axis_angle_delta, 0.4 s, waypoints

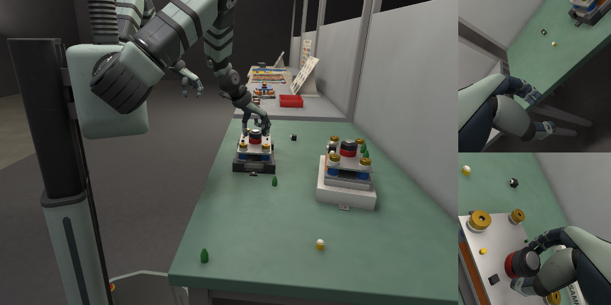R 478 -32 953, -1 0 -100, 100 -8 -1, 50, tips 13 8 104, 21 71 105, 5 71 105, -9 35 50. L 373 389 1016, 0 -1 -100, -94 34 -1, 37, tips 12 -15 105, 20 -64 105, 5 -64 105, -8 -34 55. Base. Camera 53 -863 1248, 34 86 -37, 93 -37 1

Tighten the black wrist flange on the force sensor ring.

right position: 0.2 -0.1 0.0; rotation: 0.01 0.00 1.00 50.5; gripper: 5.1; thumb: 0.0 -0.1 0.0; index: -0.1 0.0 0.0; middle: 0.0 0.1 0.0; ring: 0.0 -0.1 0.5
left position: 0.0 0.0 0.0; thumb: 0.0 0.0 0.0; index: 0.0 0.0 0.0; middle: 0.0 0.0 0.0; ring: 0.0 0.0 -0.1
base: 0.0 0.0 0.0
